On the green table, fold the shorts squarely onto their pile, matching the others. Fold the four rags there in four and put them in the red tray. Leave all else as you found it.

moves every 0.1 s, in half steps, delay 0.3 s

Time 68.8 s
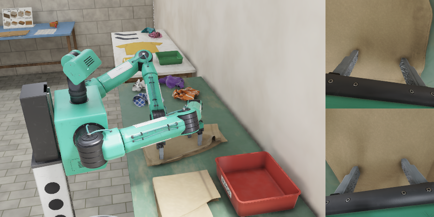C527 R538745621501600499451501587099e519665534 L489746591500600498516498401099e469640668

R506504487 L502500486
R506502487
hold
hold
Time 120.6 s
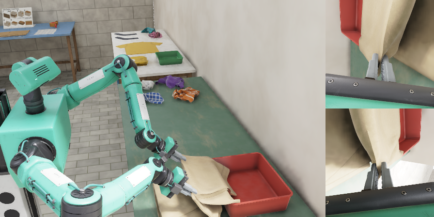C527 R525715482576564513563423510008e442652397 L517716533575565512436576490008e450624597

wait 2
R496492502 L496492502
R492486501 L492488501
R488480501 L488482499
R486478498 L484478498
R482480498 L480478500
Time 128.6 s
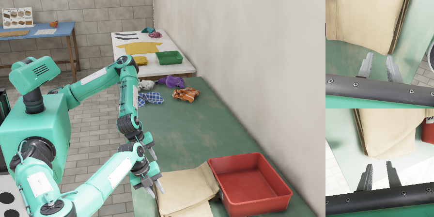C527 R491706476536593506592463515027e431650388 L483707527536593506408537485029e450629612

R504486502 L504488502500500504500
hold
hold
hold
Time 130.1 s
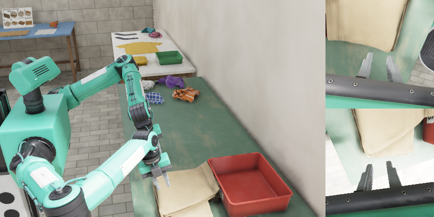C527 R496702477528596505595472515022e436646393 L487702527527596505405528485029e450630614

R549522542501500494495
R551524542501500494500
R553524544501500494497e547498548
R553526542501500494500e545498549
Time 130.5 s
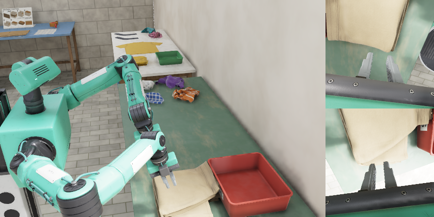C527 R505706484530595505594469516011e444646400 L487702527527596505405528485029e450630614

R553526542501500492493
R554528540501500492500
R554526540501500494500
R554528540501500494500
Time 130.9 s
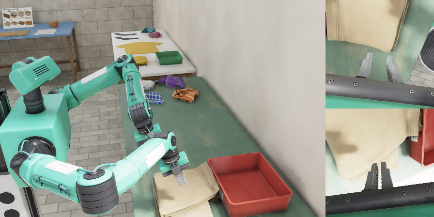C527 R517712493534594506593466515000e453646410 L487702527527596505405528485029e450630614

R553532544501500494500
R553534544501500494500
R553534542501500494500e536518556
R554532538501500494500
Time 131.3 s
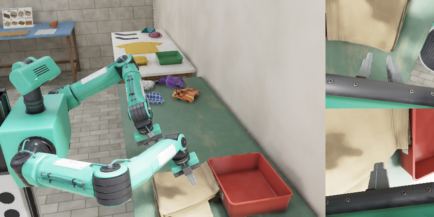C527 R530720503538592506591462515000e462649420 L487702527527596505405528485029e450630614

R557526533501498494500
R554518524
R549508514500500496500
R537500508
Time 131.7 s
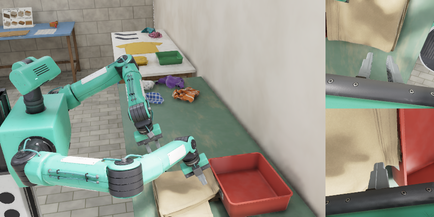C527 R541726510540591507590459515000e468653431 L487702527527596505405528485029e451630614

R526498505
R512498503
hold
hold
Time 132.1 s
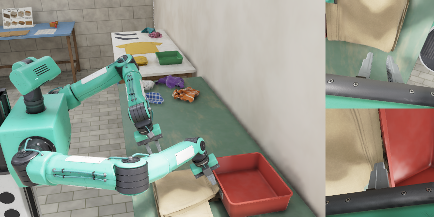C527 R549727512541591507590458515000e471656436 L487702527527596505405528485029e451630614

hold
R500498502
R504498502
R508498503
R510496503
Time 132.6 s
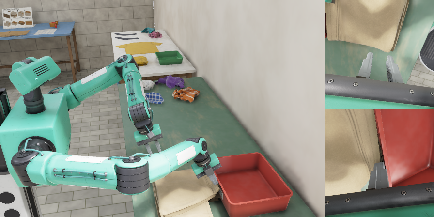C527 R550728512542591507589458515000e471656437 L487702527527596505405528485029e450630614

R514496504
R516496504
R518498504
R518498504
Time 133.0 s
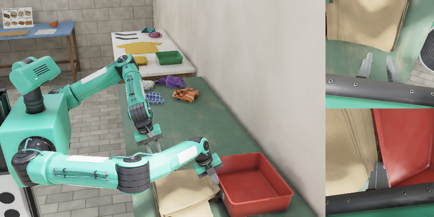C527 R553728512541591507590458515000e472656438 L487702527527596505405528485029e451630614

R518498504
R518498504
R516498504
R514498504
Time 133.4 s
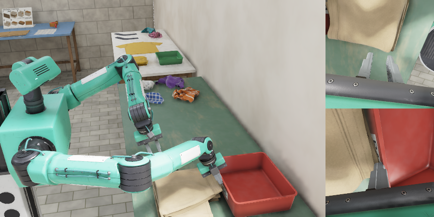C527 R557728513541591507590458515000e473658441 L487702527527596505405528485029e451630614

R507498505
R506496503
hold
hold
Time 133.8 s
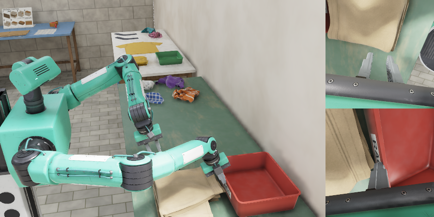C527 R560728514541591507590458515000e474659444 L487702527527596505405528485029e451630614

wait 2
R490496501500500502510
R482494500499500506512
R472490499499500508500
R462490498497500512519
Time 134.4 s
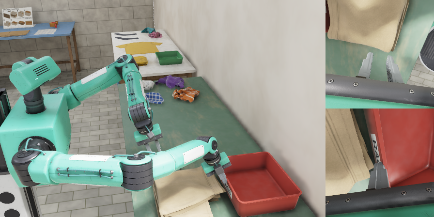C527 R560727514541591507590458515000e474659444 L487702527527596505405528485029e450630614

R452492496496500516500
R446496500498500518522e496488496
R441498501498500518500
R441498503496500520522
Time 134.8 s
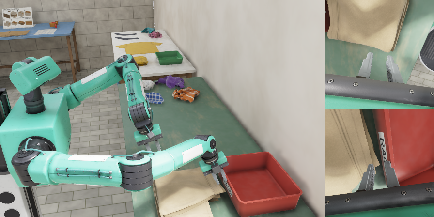C527 R554726513535594506592465515031e473657442 L487702527527596505405528485029e450630614

R439498503496500520500
R441498505496500520523
R443500503496500520500
R443500503498502520509
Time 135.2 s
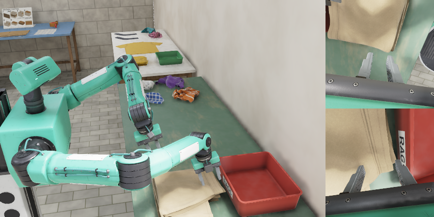C527 R542726513522597504596478516074e472654440 L487702527527596505405528485029e450630614

R441504503498502518500
R439510501498500514505
R444520500499500512500
R454528499499500510500
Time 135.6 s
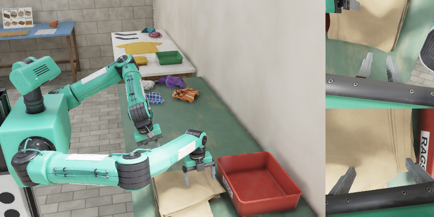C527 R531726513508600502598491516104e471654439 L487702527527596505405528485029e450630614

R472534501
R488534501
R496528502500500502500
R498520502
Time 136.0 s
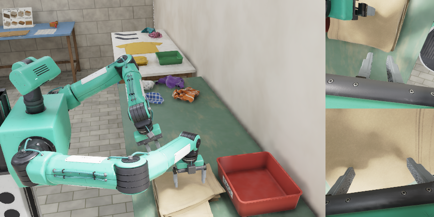C527 R520732513501600501599499516109e471657436 L487702527527596505405528485029e450630614

R498510502
hold
hold
hold
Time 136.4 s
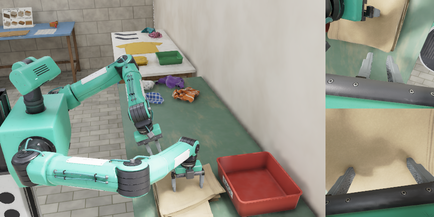C527 R520736513500600501599500516109e471659437 L487702527527596505405528485029e451630614

R496504500
hold
R494502501
R490502501
R486504498
R486504498
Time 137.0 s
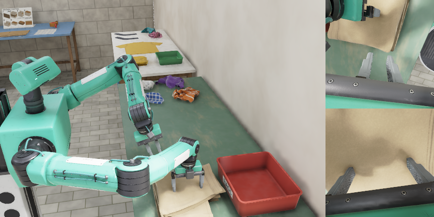C527 R520736513499600501599500516109e471659437 L487702527527596505405528485029e451630614

R486504498e502496504
R488504499e500494502
R488504499e502504502
hold
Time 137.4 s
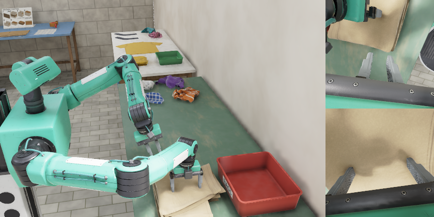C527 R518736513500600501599500516109e471658436 L487702527527596505405528485029e450630614

hold
hold
hold
R494492499
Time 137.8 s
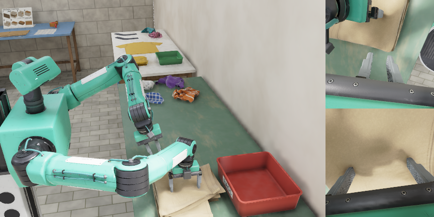C527 R517736513500600501599500516109e471657435 L487702527527596505405528485029e450630614

R494480499
R496464498
R499450492500500500497
R500444480
R500444466498500500496
R500446450
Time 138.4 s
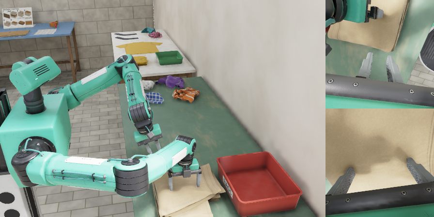C527 R517731512500600501599500516109e470655434 L487702527527596505405528485029e450630614

R497452437500500500497
R498458429e470482450
R501462426500500500490
R502464428
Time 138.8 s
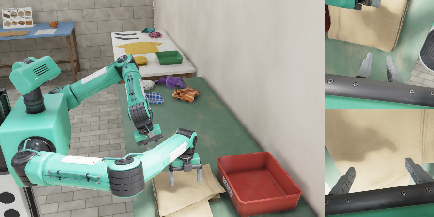C527 R517720504500600500599500516101e465650426 L487702527527596505405528485029e450630614

R504470430500500500490
R504474430
R506476430498500500492
R505480436
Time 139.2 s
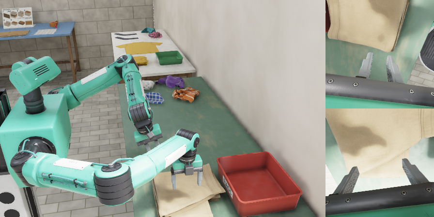C527 R517713488500600501599500517081e458648415 L487702527527596505405528485029e450630614

R504484446500500500497
R503490460
R501494472
R500496486
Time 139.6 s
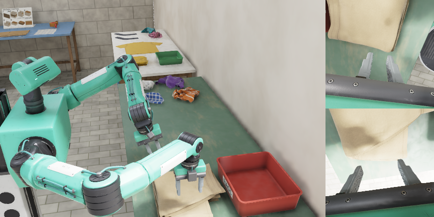C527 R519708473500600501599500517070e452649407 L487702527527596505405528485029e450630614

hold
hold
hold
B500501500
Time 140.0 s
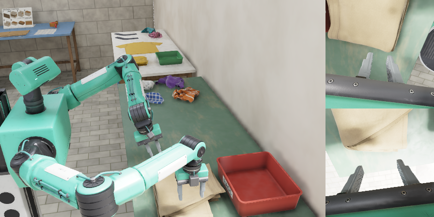C527 R520708469500600501599500517070e451649405 L487702527527596505405528485029e450630614

B501506500
B502513500
B502520500
B503526501
B504532501
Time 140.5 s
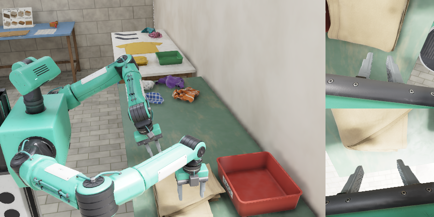C527 R520708470500600501599500517070e451649408 L487702529527596505405528485029e450630616

B505538501
B506544501
B506550502
B507554502
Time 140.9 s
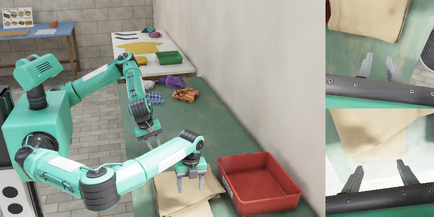C527 R520707482500600501599500517070e451649421 L487702540527596505405528484029e450630630

B507559502
B508563502
B508567502
B509569502
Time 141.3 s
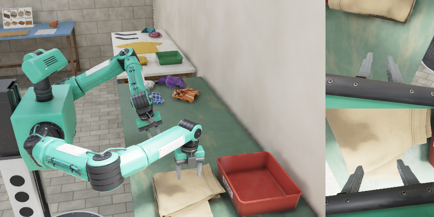C527 R520707505500600501598500517070e451649444 L486702563527596505405528484029e449630653

B509571502
B509574502
B509575502
B509575502
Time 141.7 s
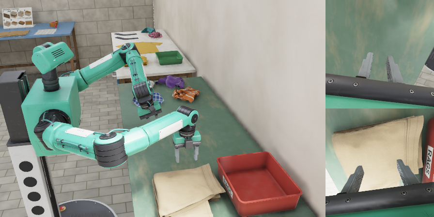C527 R519708538500600501598500518070e452649474 L486702596527596505405528483029e448630682

B510575502
R498498502 B509574502
B509574502
B509570502
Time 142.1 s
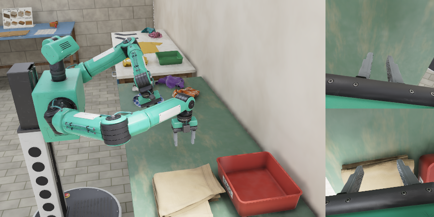C527 R519707567500600501598500518070e451649506 L485702624527596505405528483029e447630714

B509568502
B508565502
B507562502
B507557502
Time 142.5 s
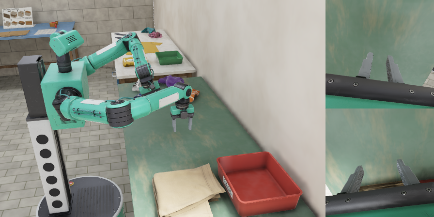C527 R518707598500600501598500519070e451649537 L484702656527596505406528482029e445630745

B507552502
B506547501
B505542501
B504536501
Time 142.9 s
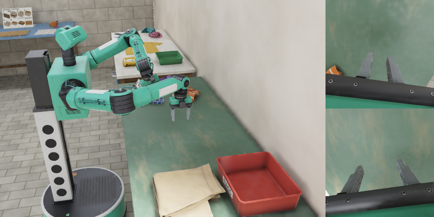C527 R517707625500600500598500520070e451649562 L483702682527596505406528482029e444630770

B504530501
B503523501
B502517500
B501510500
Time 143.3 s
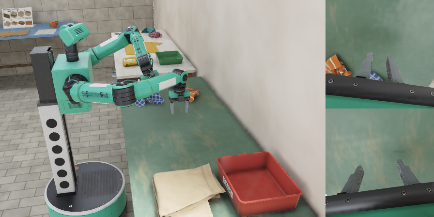C527 R517707642500600500598500520070e450649578 L482702699527596505406528481029e443630786

hold
hold
hold
hold
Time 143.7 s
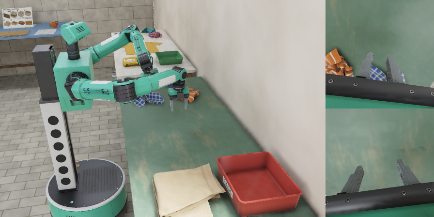C527 R517707649500600500598500520070e450649583 L482702706527596505406528481029e443630791

hold
R494500513500504500500 L497500512498496500500
R491502523500508500497 L495504522498490502500
R487506541500512500500 L494510536498484502500
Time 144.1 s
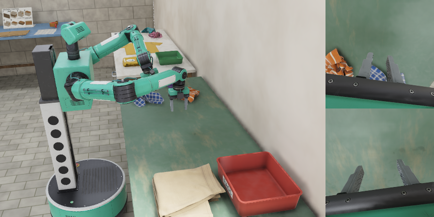C527 R517708648500600501598500520070e450649583 L482702705527596506406528481029e443630791

R484508554500516500500 L492514547496478502500
R478512568500520500500 L491518561496472504500
R477514578500524498495 L490520569496468504500e486510551
R476514582500526498500 L490520571494468503500e484510551
